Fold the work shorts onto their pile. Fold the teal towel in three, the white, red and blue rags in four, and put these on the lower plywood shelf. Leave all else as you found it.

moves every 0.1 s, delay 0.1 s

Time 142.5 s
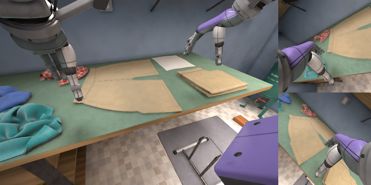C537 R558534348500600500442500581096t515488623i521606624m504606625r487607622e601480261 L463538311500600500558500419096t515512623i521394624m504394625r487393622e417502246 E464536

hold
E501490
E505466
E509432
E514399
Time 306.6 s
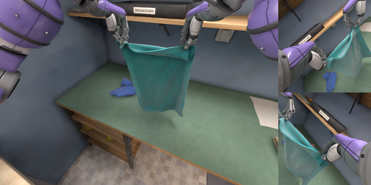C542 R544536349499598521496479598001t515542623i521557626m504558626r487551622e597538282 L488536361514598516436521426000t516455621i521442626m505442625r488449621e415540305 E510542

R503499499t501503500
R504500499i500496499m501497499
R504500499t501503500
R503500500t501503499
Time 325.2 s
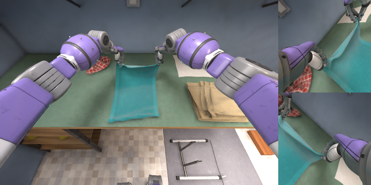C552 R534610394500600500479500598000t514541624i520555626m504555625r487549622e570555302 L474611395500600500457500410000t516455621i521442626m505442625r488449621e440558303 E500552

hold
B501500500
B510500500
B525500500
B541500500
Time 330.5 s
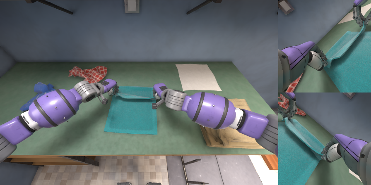C552 R528634345496598522480478595000t514541624i520555626m504555625r487549622e598577273 L468634353510598520457522412000t516455621i521442626m505442625r488449621e404580267 E500552

R499511490502500501500 L499510490
R499510490 L499510490
R500510490501500500500 L499509491501500500500
R500509491501500500500 L499509492502500499500
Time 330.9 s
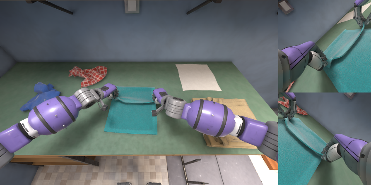C552 R527638341495597524480476595000t514541624i520555626m504555625r487549622e598580269 L467638349510597521457524413000t516455621i521442626m505442625r488449621e403582262 E500552

R500509492501500500500 L500509492
R500505495501500500500 L500506495
Lr500501500
hold
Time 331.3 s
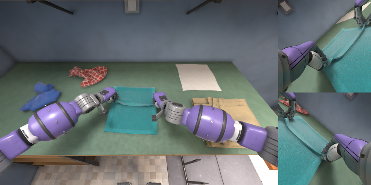C552 R527641338495597525480474595000t514541624i520555626m504555625r487549622e599582266 L467641346511597523457526413000t516455621i521442626m505442625r488449621e403584259 E500552

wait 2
R500500499498500500500 L499499499499500501500t504470483i499527488
R500500498496500499500t502512496i500491497m501497499r500502500 L499499498497500502500t503479489i499521491m499510495r500498500
R501499498496500499500t501501499i501499499m500502500r500508500 L499498498496500502500t500496499i500508497m499503499r500493500
R501498498495500499500t501497500i501501499 L499498498495499502500t500508503i501501499m499499500r500492500
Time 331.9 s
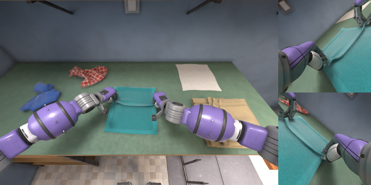C552 R527641338495597522480477595000t514541624i520555626m504555625r487549622e599582267 L467641346510597521457523413000t516455621i519442626m505442625r488449622e403584260 E500552

R500497497495501499500t500490500i500507499m500508500r500511500 L499497497495498502500t500516503i503495499m500493500r500491500
R499496497495501499500t500494501i500503500m500502500r500503500 L499495497496498502500t500511502i501499499m500498499r500496500
R499494497495502499500t500492500i500507500m500506500r500506500 L498494496496497502500t500511501i501493500m500494500r500493500
R500492497495503499500t500497500i500502500m500502500r500503500 L498492495495495502500t500503500i500498500m500499500r500497500
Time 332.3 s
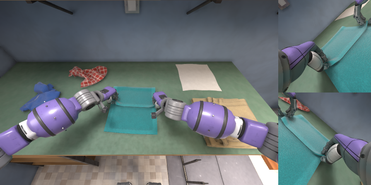C552 R527640336496599516480484597011t515534624i521560625m504560625r487560622e599580269 L466640344507599515458516411015t515468624i521439625m504438625r488440621e403582261 E500552

R499491497496503499500t500493500i500507500m500508500r500509500 L499491495495494502500t500506500i500493500m500494500r500492500
R499491498496504499500t500498500i500502500m500502500r500503500e498495508 L500491496496494502500t500501500i500498500m500498500r500497500
R498492499497505499500t500494500i500506500m500506500r500507500 L500493496498494501500t500506500i500493500m500493500r500493500
R498493500499505500500t500498500i500502500m500502500r500502500 L501494496499493500500t500502500i500498500m500498500r500498500
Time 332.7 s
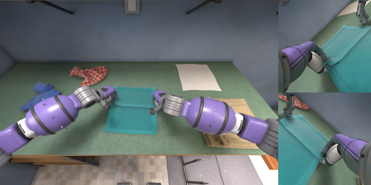C552 R527636335499600509486491599022t515528624i521566625m504566625r487566622e598578272 L466636342503600508466509406025t515473624i521434625m504433625r488433621e403582262 E500552

R497494500500505500500t500493500i500507500m500507500r500507500 L501494496499492500500t500507500i500493500m500493500r500493500
R496494500500505500500t500498500i500502500m500502500r500501500 L500494497500492500500t500502500i500498500m500499500r500498500
R495495500499505500500t500494500i500506500m500506500r500506500 L500495498500493500500t500507500i500493500m500494500r500494500
R495495500499505500500t500498500i500502500m500502500r500501500 L500495498500493500500t500502500i500499500m500498500r500499500
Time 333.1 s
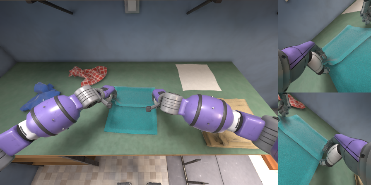C552 R526633335499600508494492599033t515523624i521571625m504571625r487571622e595579273 L466633340502600508477508403035t515478624i521428625m504428625r488427622e404584261 E500552

R495496500500504500500t500493500i500506500m500506500r500507500 L500495498500494500500t500505500i500495500m500495500r500495500
R495496500500504500500t500498500i500501500m500501500r500502500 L500496498499494500500t500502500i500499500m500498500r500498500
R495497500500504500500t500495500i500505500m500505500r500505500 L500497499499494500500t500504500i500496500m500496500r500496500
R495497501500504500500t501498500i500502500m500502500r500501500 L501498499500495501500t500502500i500498500m500498500r500498500
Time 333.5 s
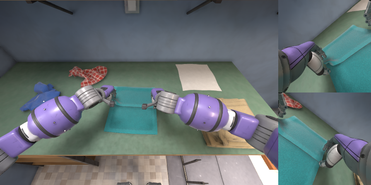C552 R524632335500600507500493600042t514518624i521575625m504575626r487576622e592581275 L466631340501600507487508401044t515483624i521424625m504424625r488423622e406585261 E500552

R496498501500504499500t501496500i500504500m500504500r500503500 L500498499500496501500t500503500i500497500m500498500r500497500
R496498500500503500500 L500498500500496500500m500499500
R497499500t500498500 Lr500499500e500499503
L500500500500499500500
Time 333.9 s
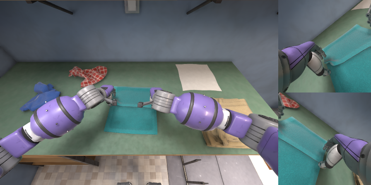C552 R522631335500600508505492600050t515515624i521579625m504579626r487579622e590582276 L466631339501600507493508401050t515486624i521421625m504421625r488420622e407586261 E500552

hold
hold
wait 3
R501501499
hold
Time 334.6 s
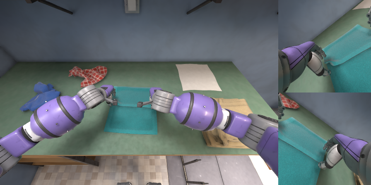C552 R522631335500600508505492600050t515514624i521579625m504580626r487579622e590582275 L466630339500600508493508401050t515486624i521421625m504421625r488420622e406586261 E500552

hold
hold
R498503501499500500500 L504503499
R497506502 L508506499499500500500
R496508502 L511509498
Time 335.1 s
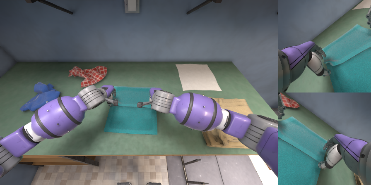C552 R521632335500600507505493600050t515514624i521579625m504580626r487579622e589582276 L467632339500600507493507400050t515486624i521421625m504421625r488420622e408587262 E500552

R496510502 L510510498
R497512501499500500500 L509513498499500500500
R498513501 L508514499
R499513501 L506514500
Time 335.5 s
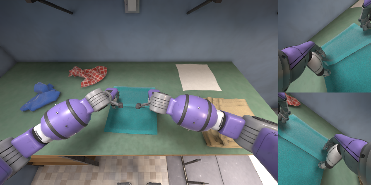C552 R520637336500600506505494600050t515514624i521579625m504580626r487579622e587584275 L471637338500600506493506400050t515486624i521421625m504421625r488420622e411590262 E500552

R499514500e497502500 L504514500
R500513500 L502512500
R500511500 L502511500
R500507500 L501507500
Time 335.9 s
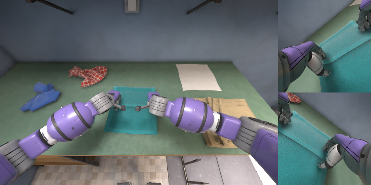C552 R520642336500600506505494600050t515514624i521579625m504580626r487579622e586585275 L472642338500600506493506400050t515486624i521421625m504421625r488420622e414592261 E500552

hold
hold
hold
R500502500 L500502500
R500503500 L500503500m501499500
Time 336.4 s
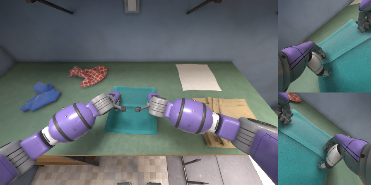C552 R520643336500600506505494600050t515514624i521579625m504580625r487579622e586586275 L472643338500600506493506400050t515486624i521421625m504421625r488420622e414592261 E500552

R500504500
Rm501499500 L500503500
R500503500
Ri499500500 L500503500i499500500
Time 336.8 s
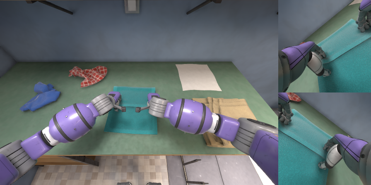C552 R520644336500600506505494600050t515514624i521579625m504579625r487579622e586586275 L472643339500600506493506400050t515486624i521421625m504421625r488420621e414592261 E500552

R500504500t500501500
hold
L500503500
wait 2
R501503501t501505500i500497500m500498500r500496500 Lt501495500i500503500m500501500r500505500
R501503502t501517498i500491499m500495499r500494500 L500503502t501483497i500509499m500505499r500506500
R501503503t502529494i500484497m500492498 L500503503t502471493i500516497m500508498
R500503503t503532492i500482497m500490498r500496500 L500503503t503469491i500518496m500510498r500505500
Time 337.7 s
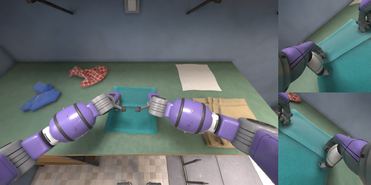C552 R520644337500600506505494600040t515521624i521575625m504577625r487575622e586586275 L473643339500600506493506400039t515477623i521425625m504423625r488424622e414592261 E500552

R500503503t502524492i500484496m500489498r500494500 L500503502t502478493i500515497m500511498r500506500
Rt501509497i500490498m500491499r500493500 L500503502t501491498m500509499r500507500
R501503501t500503500m500493500r500493500 L500503501t500496500i500507499m500508499r500508500
R501504502t499499501i500494499r500494500 L500503502t500500501i500505499m500506500r500507500
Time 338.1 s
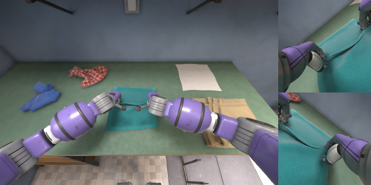C552 R520644338500600506505494600007t517543619i521564623m504566623r487568622e585586275 L473644341500600507493507400004t517454618i521439623m504433623r488431621e415592262 E500552

R501504503t500503500i500492499m500496500r500495499 L500504502t499500501i500505499m500505500r500507500
R501504503t499502500i500494499r500495499 L500504502t499503502i500503500r500506500
R501503503t500511496i500490497m500495499 L500504502t500496500i499506499m500504500r500505500
R501504503t500513495m500495499r501497500 L500504502m500504500r500505500
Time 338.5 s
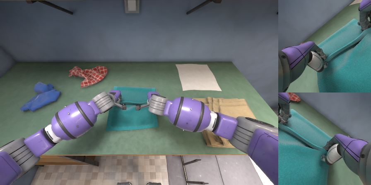C552 R520644339500600506505494600007t517540621i521560624m504563623r487562621e585586276 L473644342500600507493507400003t517457620i521441623m504437623r487436622e415592263 E500552

R501504504t501517493i499488496m500494499r501497500 L500504503t501486495i499510497m500506499
R501503504t501518493 L500504503t501485493i500512496m500506498r500505500
R501503504i499488496m500495499 L500504503t502484492i500513495m501506498
R502504504t501519492i500486496m500494499r500498500 L500504503t502483492i500513495m501506498r500503500
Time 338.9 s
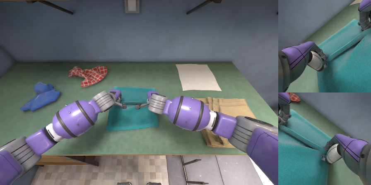C552 R520644340500600506505494600003t518542621i520560624m504559623r488559621e584585276 L473644343500600507493507400000t517456620i521441624m504441623r487441622e416592264 E500552

R502504504 L500504503i499514495m500506498
R502504504t501520491i500485495m500494498r500498500 L500504503t501482492m500506498r500502500
R502504504i499485494r500498500 L500504503m500506498
R502503504t500522490i499485494m501495498 Li499515494m501506498r500501500
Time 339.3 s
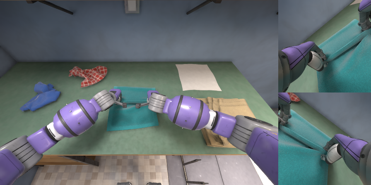C552 R520644341500600506505494600002t518541621i521559624m504557623r488557621e584585277 L473644344500600506493506400000t517456621i520441624m504442623r487444621e417592264 E500552

L499504502t502481491m500507498r500501500
Li500516494
R502504502i500484494m500495498
Rr500499501 L499503501t502480491r500500501
Li499516494r500501501
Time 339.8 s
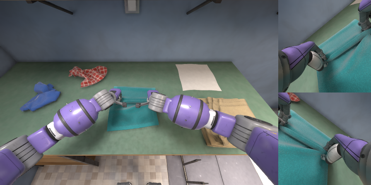C552 R520644342500600506505494600002t518541622i522559625m504557623r488555622e584585277 L473644344500600506493506400000t517456621i521441625m503443624r487446621e417592264 E500552

Rt500522490m500494498 Lm501507497
Lt501479490i499517493
hold
Rt500523490i498483494 Lm501508497
R502502501 L499502500i499518493
R502499500r500499500 L499499499r500501500
R502496500t501524489i499482493m500493498 L500496499
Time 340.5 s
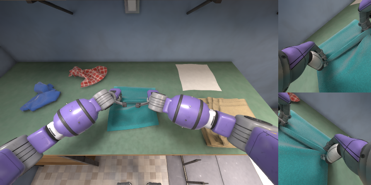C552 R520643342500600506505494600002t518541622i520559625m504556624r488555622e584585277 L473643344500600506493506400000t518456622i522442625m505443625r487446622e416592264 E500552

R502493499500501499500r500498500 L500493498t501478489
R502490499t501525488i500481492m501492497 L500490498m500508496r500501500
R500489498r500498500 L499489498
R500488498i499480492 L500488498i497518493
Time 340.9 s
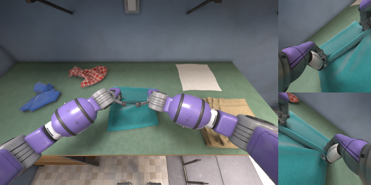C552 R520640341501600506505494600001t518541623i521559626m504556625r488553622e585584277 L473640343500600506493506400000t518456622i523442625m504444625r487448622e415591264 E500552

R500487498m500492496 L500487498t501477489m500508497
R500487498 L500487498
R500488497i501480492 L499489498r500501500
R500489497t503525488 L500489498t501476488i497519492m501508496
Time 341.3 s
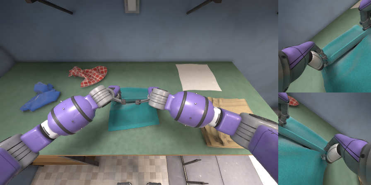C552 R520635340500600506505494600001t516541623i518559626m504556625r488552622e586583277 L473635342500600506493506400000t518456622i523442626m504445625r487448622e414590264 E500552

R500490498 L500490498
R500491499 L500491498r500501500
R500491499t502526488m501492496e502494504 L499492498
R500493499 L500494499
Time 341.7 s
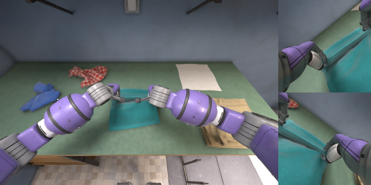C552 R520630339501600506505494600001t517541623i521559626m504556625r488552622e587581278 L473630342500600506493506400000t517456622i521441626m504445625r487449622e413589265 E500552

hold
Rr500499500
Rt502526487m500491496
Ri499479492 L500500499
hold
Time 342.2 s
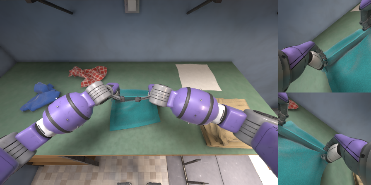C552 R520629339501600506505494600001t517542623i520559626m503556625r488551622e587581279 L473629341500600506493506400000t517456622i521441626m504445625r487449622e413589265 E500552

Rm501491496
Ri500479491r500499499
Rt502527487
Ri498479491m501491496
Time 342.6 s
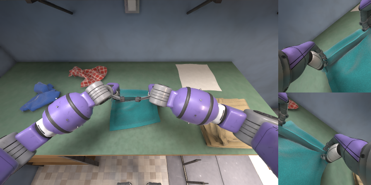C552 R520629339501600506505494600000t518542623i524558626m503555625r488550622e587581279 L473629341500600506493506400000t517456622i521441626m504445625r487449622e413589265 E500552

hold
hold
hold
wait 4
R500504500 L500504501
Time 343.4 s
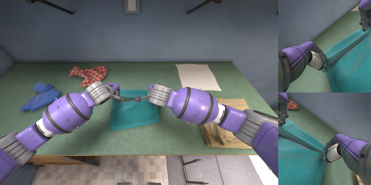C552 R520629339501600506505494600000t516542623i521558626m503555625r488550621e587581279 L473629341500600506493506400000t517456622i521441626m504445625r487449622e413589265 E500552

R500509501 L500508501
R500512502 L500511501
R499513502 L500512501
R499514501 L500513501
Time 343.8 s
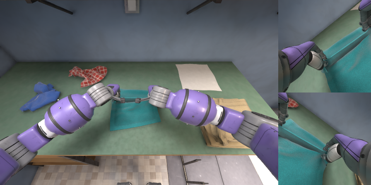C552 R520633340501600506505494600000t516542623i521558626m503555625r488550621e586582278 L473633342500600506493506400000t517456622i521441626m504445625r487449622e414590264 E500552

R499515502 L500513501
R499514503 L499513501
R499514502 L500513501
R500512501 L500511501e501500500
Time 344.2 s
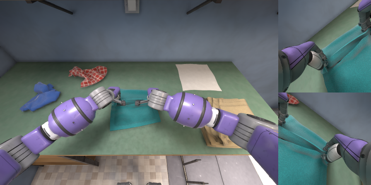C552 R520639341501600506505494600000t516542623i521558626m503555625r488550621e585584277 L472639342500600506493506400000t517456622i521441626m504445625r487449622e415591263 E500552

R500510501 L500509501
L499505501
R501504500
hold
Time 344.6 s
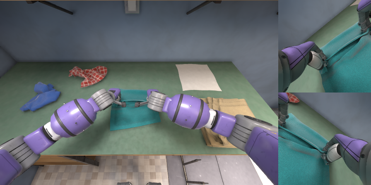C552 R519642341500600506505494600000t516543623i521558626m503555625r488550621e584585277 L472641343500600506493506400000t517456622i521441626m504445625r487449622e415591264 E500552

R501503500
hold
Lt500483493i500516494m500506498r500498500
L500500500t499498499i500507497m500500499r500494500
L500499500t498508502i500500499m500497500r500492500
L500499499t497509502m500497500
L499499499t497514502i499497500m500494501r500493500
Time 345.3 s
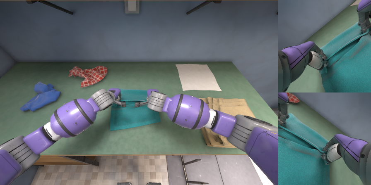C552 R519642341500600506505494600000t516542623i521558626m503555625r488550621e584585277 L472641342500600506493506400002t517459623i521441625m504443625r487443621e415591263 E500552

L499499499501500500500t497511501i500497500r500496500
L499498499502500500500t498513500i500494500m500494500r500494500
L499498498502500500500t498508500i500498500m500498500r500498500
L500497498502500500500t500507500i500494500m500494500r500493500
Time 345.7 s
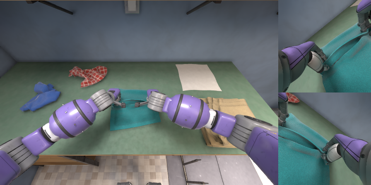C552 R519642341500600506505494600000t516542623i521558626m503555625r488550621e584585277 L472640342500600508493508401022t514473624i521437625m504436625r487437622e414591262 E500552

L500496497503500500500t501500500i500497500m500497500r500496500
L499497496503500500500t501503500i500492500m500492500r500492500
L499498496502500500500t501500500i500496500m500497500r500497500
L499499496t500506500i500492500m500493500r500493500
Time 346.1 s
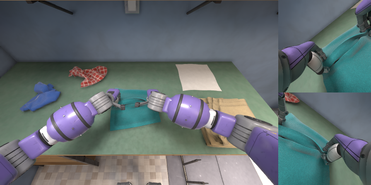C552 R519642341500600506505494600000t516542623i521558626m503555625r488550621e584585277 L472639340500599511493511401032t515477624i521431625m504430625r487430622e413591260 E500552

L498501496t500502500i500498500m500498500r500498500
L498502496t500507500i500493500m500493500r500493500
L498502496t500502500i500498500m500498500r500498500
L499503498t500506500i500494500m500494500r500494500
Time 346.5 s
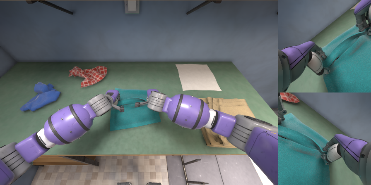C552 R519642341500600506505494600000t516542623i521558626m503555625r488550621e584585277 L471639339501599512493512401043t515482624i521424625m504424625r487424622e412591258 E500552

L500503500
L500504500
L500504500
L500505500
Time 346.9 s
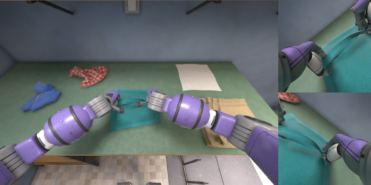C552 R519642341500600506505494600000t516542623i521558626m503555625r488550621e584585277 L471640338500599512493512401051t515486624i521420625m504420625r487420622e412592258 E500552

L500505500
L500505500
L500505500
hold
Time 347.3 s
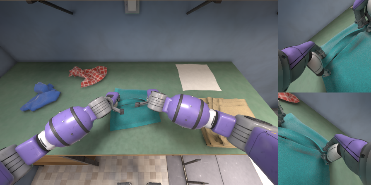C552 R519642341500600506505494600000t516542623i521558626m503555625r488550621e584585277 L471642338501599512493512401051t514486624i521420625m504420625r487420622e412592258 E500552

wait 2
Lt501501500
L500501501
L500502501
L501503501
hold
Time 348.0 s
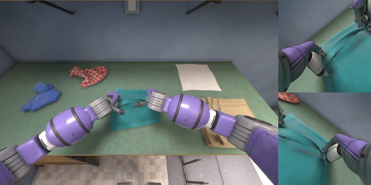C552 R519642341500600506505494600000t516542623i521558626m503555625r488550621e584585277 L471643338500599512493512401052t515487624i521420625m504420625r487420622e413592258 E500552

L500503500
hold
L500503500
hold
L500504500t502500501
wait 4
L500504501t501496500i500502500m500501500r500504500
L500504502t502484498i500509499m500505499r500506500
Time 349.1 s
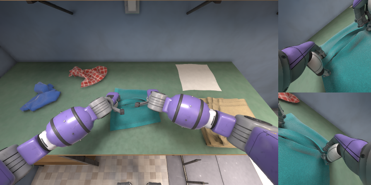C552 R519642341500600506505494600000t516542623i521558626m503555625r488550621e584585277 L471643338500599511493511401052t514487625i521420625m504420625r487420622e413592258 E500552

L500504503t503473494i500515498m500508498
L500503504t503466491i500517497m501510498r500504500
L501502504t503473492i499515497m501511498r500506500
L501501503t500490497i499509498m500508499r500508500
